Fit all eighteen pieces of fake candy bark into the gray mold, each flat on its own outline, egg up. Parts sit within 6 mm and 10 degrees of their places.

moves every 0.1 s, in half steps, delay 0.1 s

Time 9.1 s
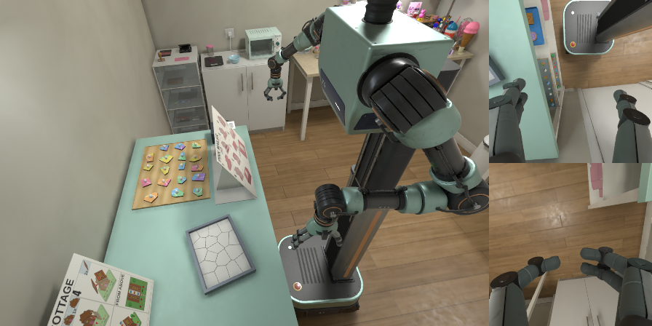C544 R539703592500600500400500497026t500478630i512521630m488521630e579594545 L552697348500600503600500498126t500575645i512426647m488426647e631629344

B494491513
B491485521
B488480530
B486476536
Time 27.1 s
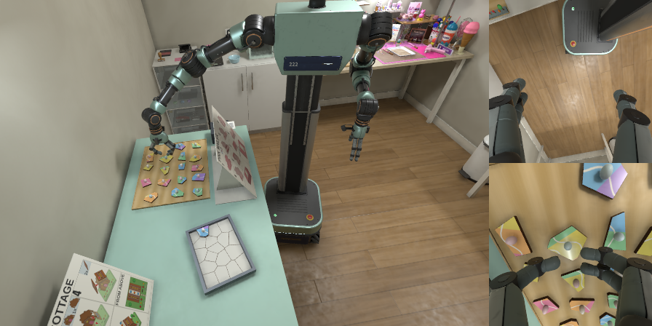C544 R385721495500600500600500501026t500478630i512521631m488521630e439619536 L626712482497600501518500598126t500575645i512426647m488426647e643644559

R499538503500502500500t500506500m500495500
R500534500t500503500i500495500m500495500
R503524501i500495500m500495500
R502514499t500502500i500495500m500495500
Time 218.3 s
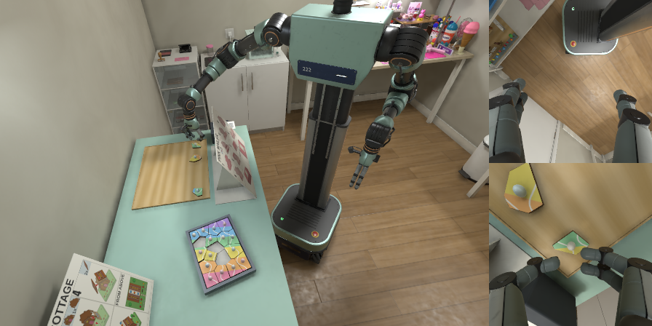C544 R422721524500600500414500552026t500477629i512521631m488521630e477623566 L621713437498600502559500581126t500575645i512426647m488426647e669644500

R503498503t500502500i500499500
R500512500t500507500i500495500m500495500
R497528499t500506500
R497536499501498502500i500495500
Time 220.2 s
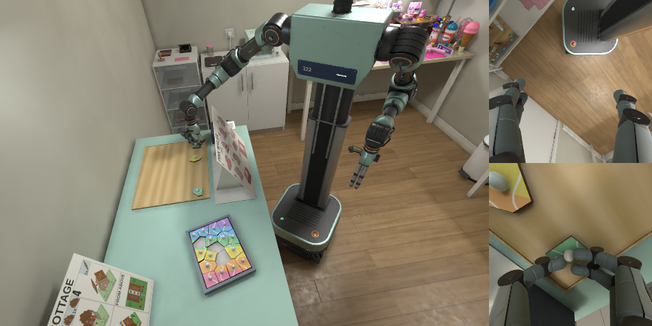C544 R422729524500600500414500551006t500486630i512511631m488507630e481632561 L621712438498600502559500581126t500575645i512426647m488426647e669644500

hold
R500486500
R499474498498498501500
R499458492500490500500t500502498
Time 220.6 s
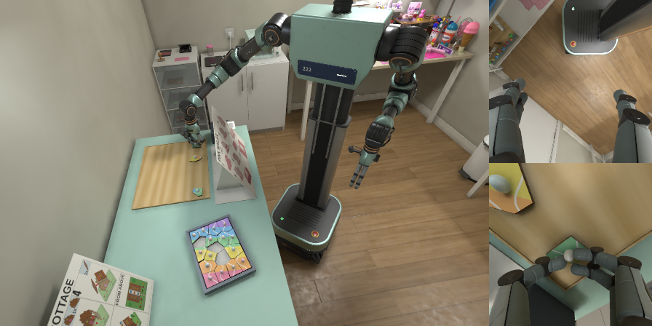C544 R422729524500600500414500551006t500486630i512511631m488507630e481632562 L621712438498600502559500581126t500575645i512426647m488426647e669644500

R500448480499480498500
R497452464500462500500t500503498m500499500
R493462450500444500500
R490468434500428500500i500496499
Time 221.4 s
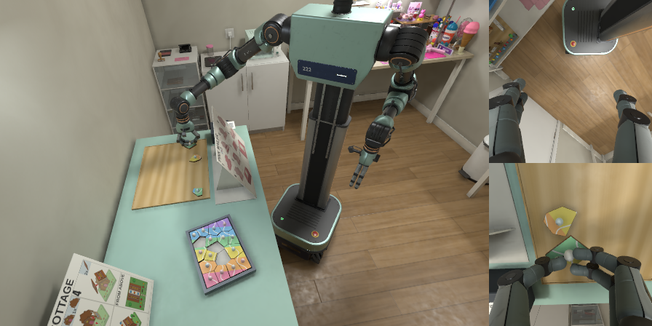C544 R418714506500600500401500485005t500486629i512511631m488506630e477632555 L621712438498600502559500581126t500575645i512426647m488426647e669644500

R489480426500418500500
R490482423500414500500
R492482427500416500500
R491482425500414500500
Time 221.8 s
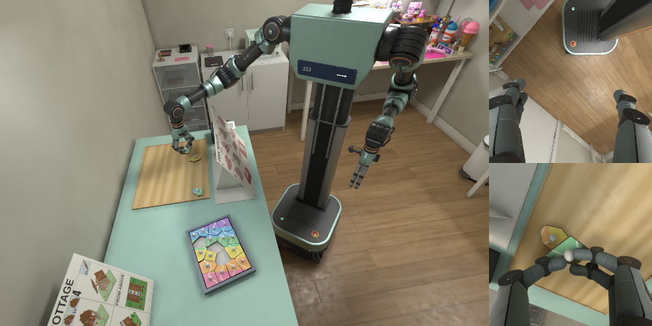C544 R415710489501600500431500427004t500487630i512511631m488506630e476638541 L621712438498600502559500581126t500575645i512426647m488426647e669644500

R491482425501414502500
R491486425501418502500
R493486426500418500500
R495488434500426500500
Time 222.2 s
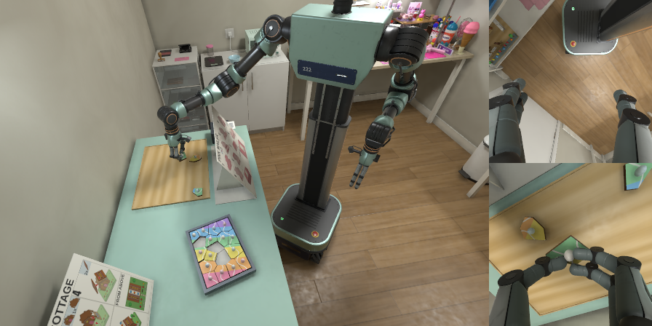C544 R413707473501600500484501401004t500487630i512511631m488506630e475640523 L621712438498600502559500581126t500575645i512426647m488426647e669644500

R497490444500436500500
R499494459498452501500
R499494474498468501500
R501496488501486502500
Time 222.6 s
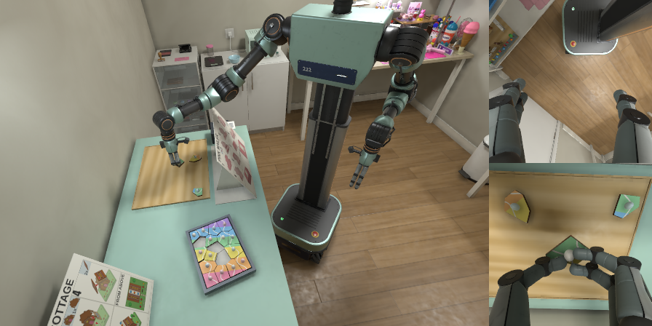C544 R412706463501600500525500403004t500487630i512511631m488506630e475638510 L621713438498600502559500581126t500575645i512426647m488426647e669644500

R501496497501496502500
hold
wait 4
R503498503
hold
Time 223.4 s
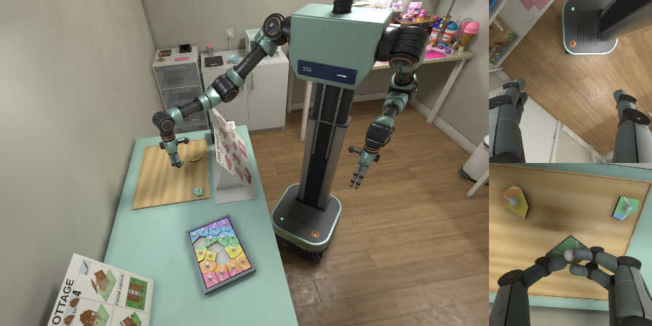C544 R412706462500600501529501404004t500487630i512511631m488506630e475638509 L621713438498600502559500581126t500575645i512426647m488426647e669644500

hold
hold
B503502504
B510508516
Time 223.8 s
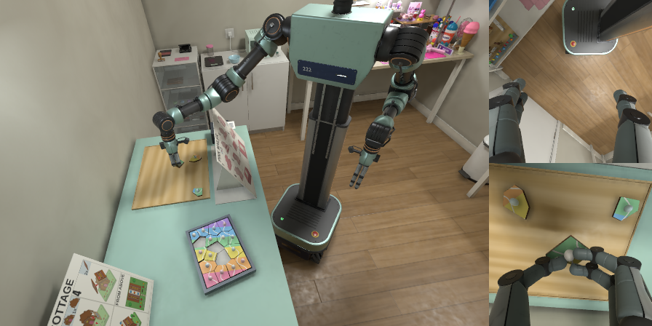C544 R412706462500600501529501404004t500487630i512511631m488506630e475638509 L621712438498600502559500581126t500575645i512426647m488426647e669644500

B519517534
R503496492500498500500 B529526551
B535532563
B539536568
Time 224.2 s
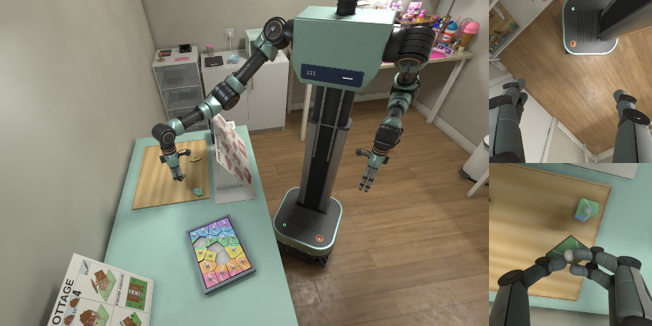C544 R419706433500600500539499408004t500487630i512511631m488506630e477638490 L630712431497600501550500587126t500575645i512426647m488426647e672644498

B538536570
B535533564
B529527554
B521519538
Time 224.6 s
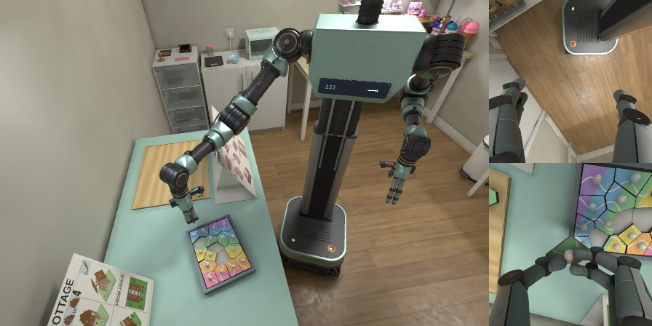C544 R439706384500600501554500416004t500487630i512511631m488506630e487638448 L647713418497600502535499594126t500575645i512426647m488426647e676644493

B510509520
hold
hold
hold
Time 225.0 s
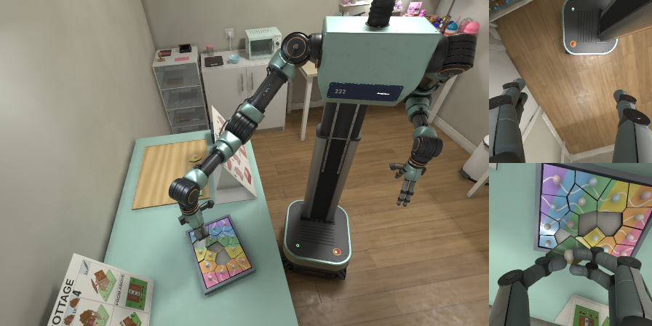C544 R449706367500600501560501420004t500487630i512511631m488506630e492638433 L655713416497600501528500596126t500575645i512426647m488426647e679644492

hold
hold
hold
hold
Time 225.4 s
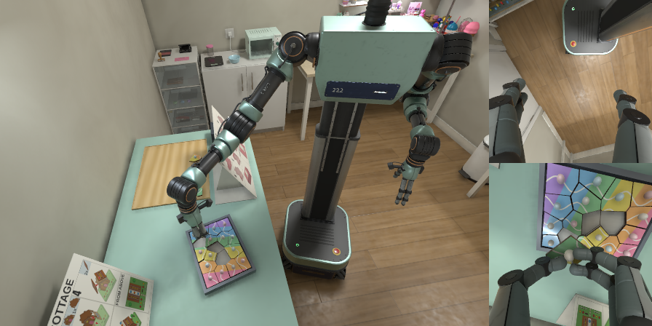C544 R449706368500600500560500420004t500487630i512511631m488506630e492638433 L654713416497600501528500596126t500575645i512426647m488426647e678644491

hold
Rt500503499i500495497
hold
R504498498500498500500
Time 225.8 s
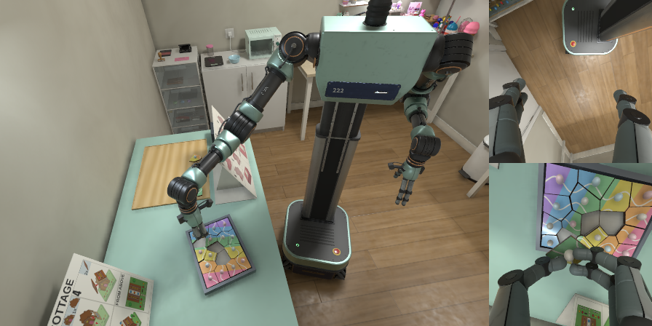C544 R449706368500600500560500420004t500487630i512511631m488506630e492638433 L654712416497600501528500596126t500575645i512426647m488426647e678644491

R510502493500488500500
R516510486500474500500
R523520479498458501500
R533528472498442501500
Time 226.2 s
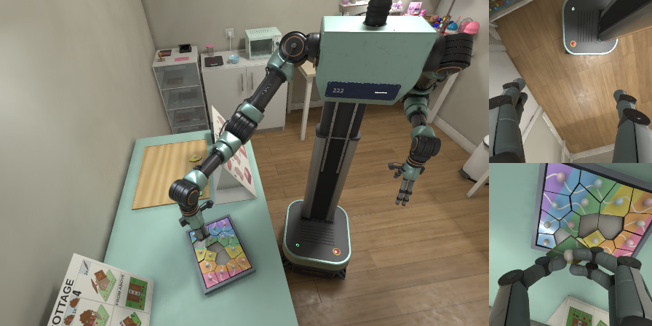C544 R450707366500600500567500426004t500486630i512511631m488506630e493638432 L654713416497600501528500596126t500575645i512426647m488426647e678644491

R542536470500428500500
R549540476500422500500
R546538490498426501500
R538532507498438501500
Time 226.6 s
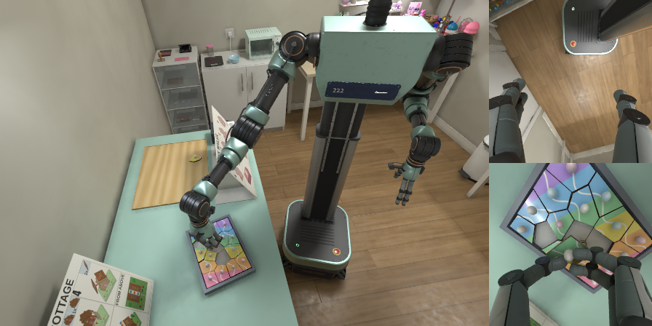C544 R457714360501600500593500464004t500486630i512511631m488506630e499638426 L654713416497600501528500596126t500575645i512426647m488426647e678644491

R527520516500456500500
R518512516500472500500
R509504509
R505500502500496500500
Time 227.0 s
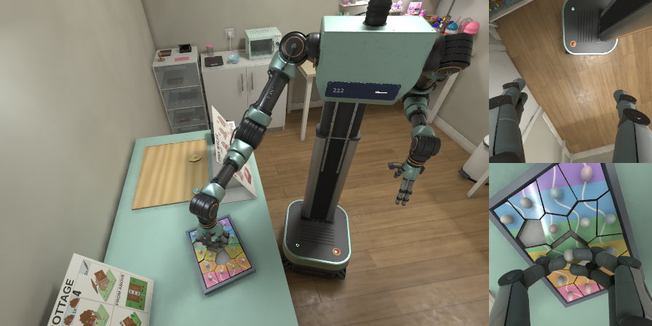C544 R463720362500600500600500498004t500486630i512511631m488506630e502643429 L654712416497600501528500596126t500575645i512426647m488426647e678644491

R502498499
hold
R501500502
R499512503500502500500
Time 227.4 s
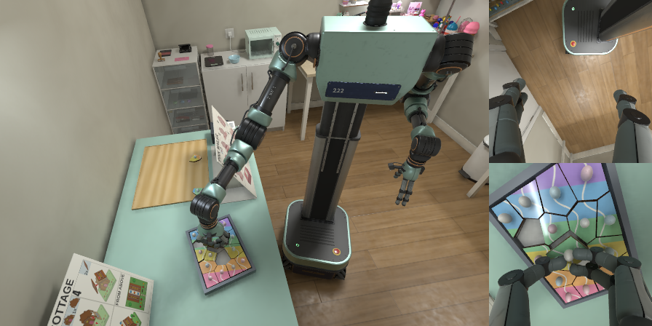C544 R464720362500600500600500499004t500486630i512511631m488506630e502643429 L654713416497600501528500596126t500575645i512426647m488426647e678644491

R498524501500504500500
R498524501
R501518502
R501508502
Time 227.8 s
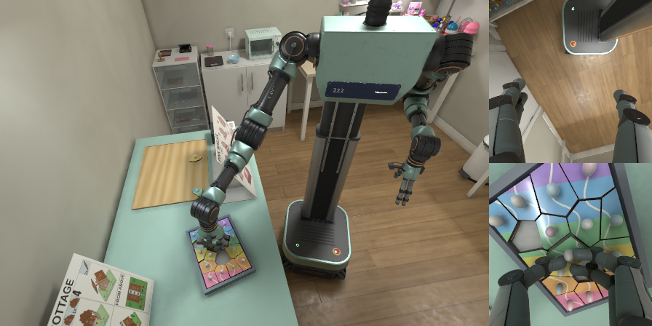C544 R463725362500600500600500497004t500486630i512511631m488506630e502642427 L654713416497600501528500596126t500575645i512426647m488426647e678644491

hold
hold
R501498502
R501502502
R501506502
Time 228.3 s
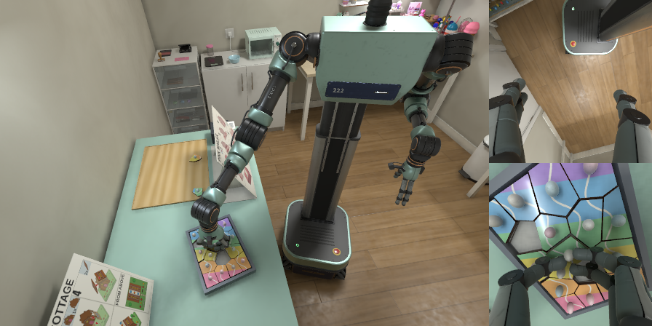C544 R463726362500600500600500497004t500486630i512511631m488506630e502641426 L654713416497600501528500596126t500575645i512426647m488426647e678644491

R503510501
R503508501
R503504501
R501500502498502501500
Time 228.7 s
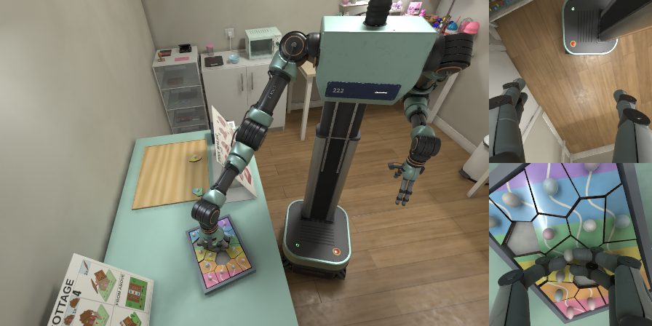C544 R463728362500600500600500497004t500487630i512511631m488506630e503640425 L654713416497600501528500596126t500575645i512426647m488426647e678644491

R501500502
hold
hold
Rt500502499i500498499
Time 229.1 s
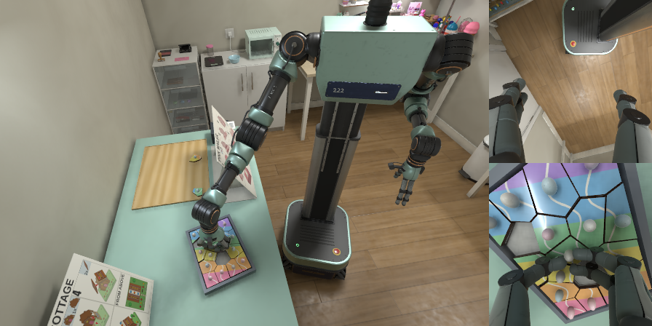C544 R463728362500600500600500496004t500487630i512511631m488506630e503641425 L654713416497600501528500596126t500575645i512426647m488426647e678644491

R501500502t500500501i500499500
Rt500498500i500501500m500502500
Rt500497500i500503500m500503500
R501500502t500495500i500505500m500505500
Rt500492500i500509500m500511501
Ri500508500m500512501
Rm500510501
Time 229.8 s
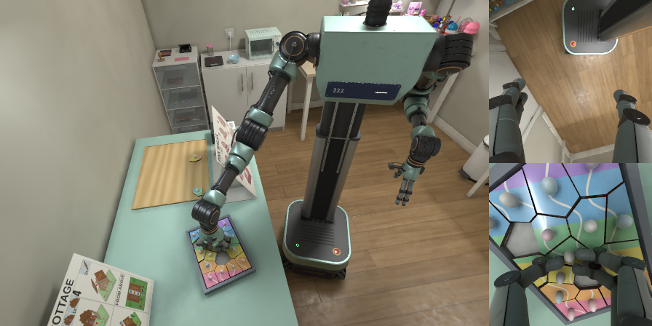C544 R463728362500600500600500496014t500481630i512516631m488511630e503641425 L654713416497600501528500596126t500575645i512426647m488426647e678644491

Rt500499499
Rm500503500
hold
hold
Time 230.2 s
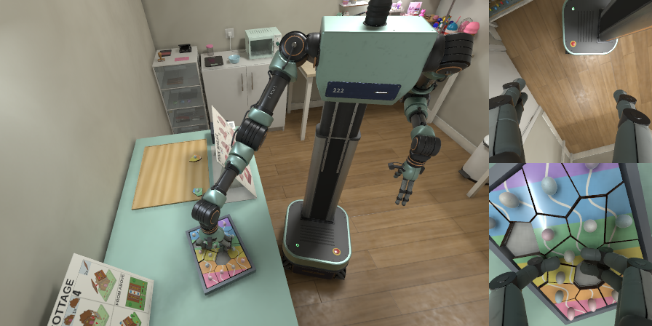C544 R463728362500600500600500496026t500478629i512521631m488521631e503641425 L654713416497600501528500596126t500575645i512426647m488426647e678644491

hold
R501496502
R501486502
R503470501
R496456500
R481450497500504500500
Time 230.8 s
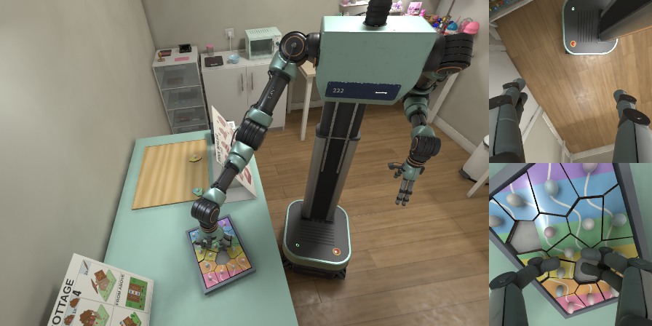C544 R463725362500600500600500497026t500478629i512521631m488521631e502642427 L654713416497600501528500596126t500575645i512426647m488426647e678644491

R461450502500510500500
R444456512500518500500
R430464540502524499500
R429470571500528500500
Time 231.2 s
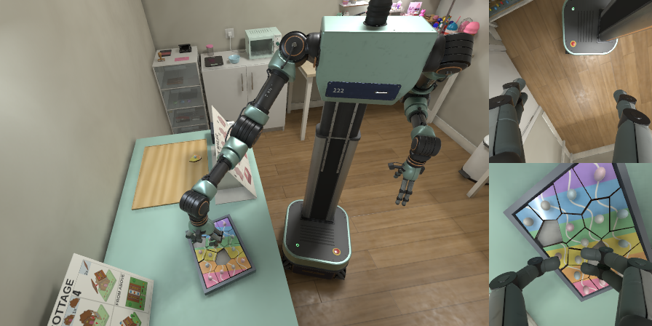C544 R454716363500600500599500488026t500478629i512521631m488521631e498639428 L654713416497600501528500596126t500575645i512426647m488426647e678644491

R437478598500532500500
R451486612500530500500
R460494616500528500500
R468502619500528500500
